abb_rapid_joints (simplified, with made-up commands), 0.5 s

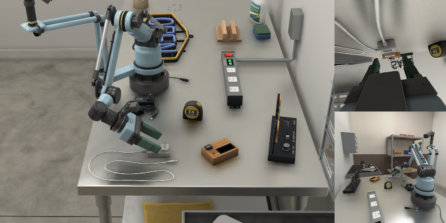R joints 56 54 138 55 104 81, 376 -251 52, 53 64 -55, -77 63 0, 64. Camera 1464 -1047 1053, -66 51 -55, 62 78 -2
MoveAbsJ [55.9,54.1,138.1,55.3,103.7,80.7], v10, fine, tool0;
g_MoveTo 64.0;

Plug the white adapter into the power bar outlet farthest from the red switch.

MoveAbsJ [56.1,60.9,142.5,58.9,104.6,81.5], v60, fine, tool0;
